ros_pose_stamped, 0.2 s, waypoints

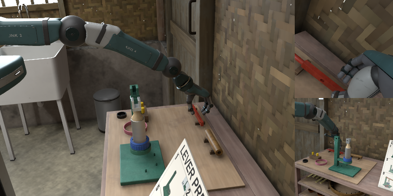R 779 281 52, -3 7 -100, 97 25 -1, 28, tips 15 26 124, 24 68 125, 6 68 125. Base. Camera 761 -727 584, -16 89 -42, 99 15 -7
pose: {position: {x: 0.7794, y: 0.2808, z: 0.0517}, orientation: {x: -0.614, y: -0.788, z: -0.017, w: 0.034}}
gripper: {position: 0.0275}
thumb: {thumb_x: 0.0154, thumb_y: 0.0256, thumb_z: 0.1240}
index: {index_x: 0.0239, index_y: 0.0681, index_z: 0.1250}
middle: {middle_x: 0.0061, middle_y: 0.0681, middle_z: 0.1250}
base: {forward: 0.0000, left: 0.0000, turn_left: 0.000}

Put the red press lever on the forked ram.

pose: {position: {x: 0.7795, y: 0.2809, z: 0.0376}, orientation: {x: -0.615, y: -0.788, z: -0.017, w: 0.032}}
gripper: {position: 0.0278}
thumb: {thumb_x: 0.0155, thumb_y: 0.0254, thumb_z: 0.1240}
middle: {middle_x: 0.0061, middle_y: 0.0682, middle_z: 0.1250}
